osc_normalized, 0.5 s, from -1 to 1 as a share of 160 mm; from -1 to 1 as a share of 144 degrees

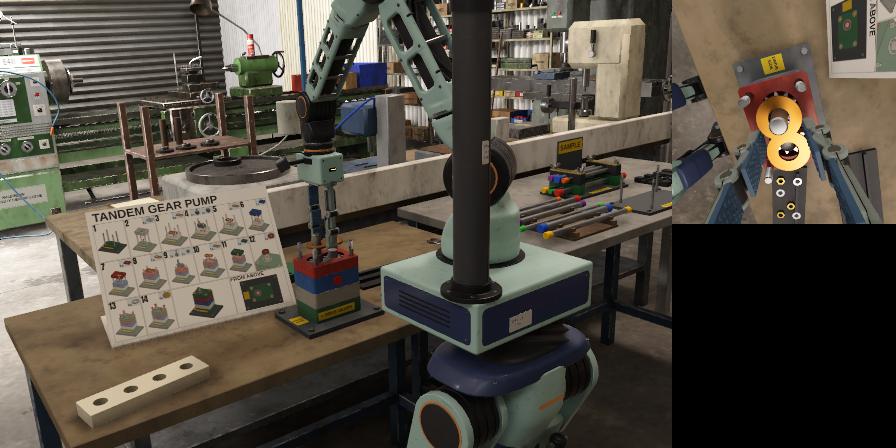R 435 55 191, 0 0 -100, 100 0 0, 43. Base. Camera -723 800 608, 80 -54 -27, -57 -82 -5

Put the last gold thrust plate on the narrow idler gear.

[-0.001, -0.004, -0.074, 0.000, 0.000, 0.000, 0.43, 0.000, 0.000, 0.000]
